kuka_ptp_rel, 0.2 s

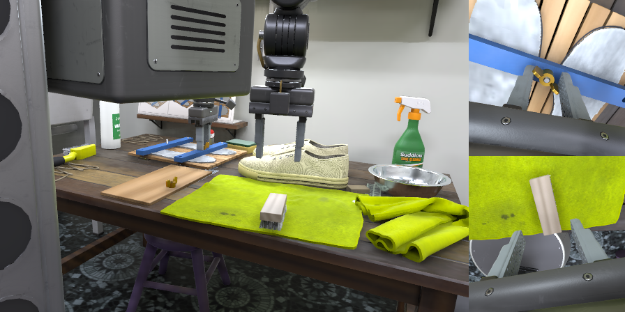R joints 106 5 -115 127 -62 -1 3, 366 -69 135, 1 0 -100, 43 -90 0, 60. L joints 92 31 -124 68 -59 13 -122, 610 362 45, 1 0 -100, -95 -31 -1, 32. Torso joints 425. Base. Camera -210 -432 291, 75 61 -24, 64 -77 4

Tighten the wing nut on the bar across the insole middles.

L: GRIP(0.1)
